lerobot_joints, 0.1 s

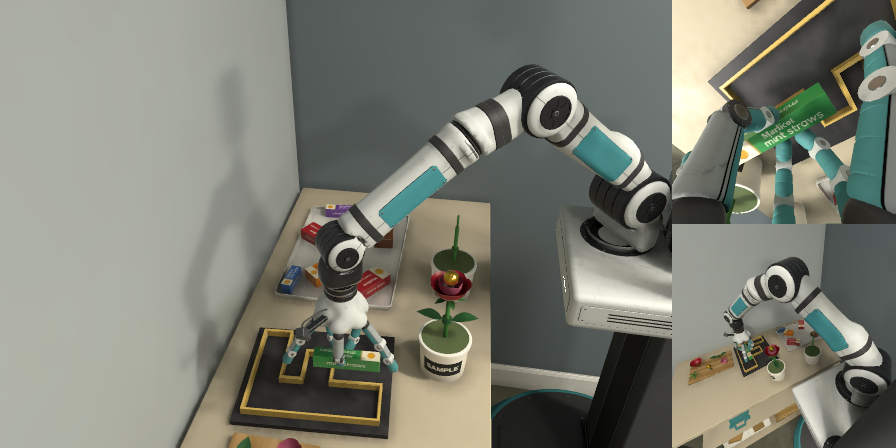R joints -33 41 84 1 54 116, 580 340 134, 1 1 -100, 11 -99 -1, 24, tips 0 -21 147, 99 -32 140, 12 16 147, -11 16 148, -99 -32 140. Torso joints 677. Base. Camera 383 1136 1001, 20 -80 -57, -97 -22 -3
{"j1.pos": -32.9, "j2.pos": 40.9, "j3.pos": 83.8, "j4.pos": 0.5, "j5.pos": 54.4, "j6.pos": 116.5, "grip.pos": 15, "thumb_x.pos": 0.0, "thumb_y.pos": -20.8, "thumb_z.pos": 147.0, "index_x.pos": 99.0, "index_y.pos": -32.2, "index_z.pos": 139.8, "middle_x.pos": 12.0, "middle_y.pos": 15.8, "middle_z.pos": 147.1, "ring_x.pos": -11.4, "ring_y.pos": 15.6, "ring_z.pos": 147.6, "little_x.pos": -99.1, "little_y.pos": -32.4, "little_z.pos": 139.8, "t1.pos": 677.1, "forward.pos": 0.0, "left.pos": 0.0, "turn_left.pos": 0.0}

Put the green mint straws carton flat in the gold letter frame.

{"j1.pos": -32.6, "j2.pos": 44.1, "j3.pos": 83.8, "j4.pos": 0.9, "j5.pos": 51.4, "j6.pos": 116.3, "grip.pos": 6, "thumb_x.pos": 0.0, "thumb_y.pos": -15.4, "thumb_z.pos": 144.6, "index_x.pos": 98.9, "index_y.pos": -32.3, "index_z.pos": 139.8, "middle_x.pos": 11.5, "middle_y.pos": 11.7, "middle_z.pos": 145.6, "ring_x.pos": -10.4, "ring_y.pos": 11.3, "ring_z.pos": 145.9, "little_x.pos": -99.7, "little_y.pos": -32.4, "little_z.pos": 139.0, "t1.pos": 677.2, "forward.pos": 0.1, "left.pos": 0.1, "turn_left.pos": 0.0}
